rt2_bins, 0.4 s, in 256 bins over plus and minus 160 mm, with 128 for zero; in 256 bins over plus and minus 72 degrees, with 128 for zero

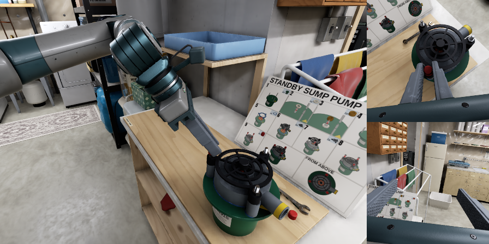R 520 -382 536, 98 19 -7, 18 -98 -3, 128. L 539 -21 219, 50 -28 -82, -48 -88 0, 19. Base. Camera 298 -293 491, 44 74 -50, 86 -52 -1

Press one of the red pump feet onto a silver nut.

0 128 128 128 128 128 128 0 128 128 121 128 128 128 255 128 128 128
